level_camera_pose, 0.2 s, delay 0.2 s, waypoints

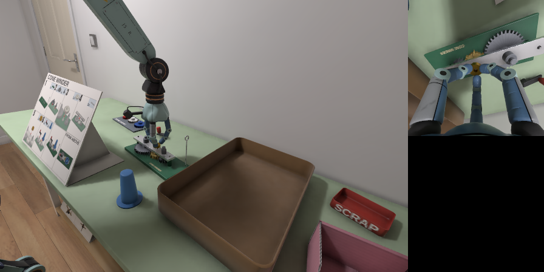R -151 321 604, 0 100 0, 1 0 100, 17, tips 0 -17 147, 14 8 146, -14 10 147. Base. Camera 403, 3 43 90, 100 -8 0
R462580401500600500501500600017t500500500i500500500m500500500 B500500500

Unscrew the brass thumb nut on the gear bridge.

R462581401500600499419500559018i502500502m500501500
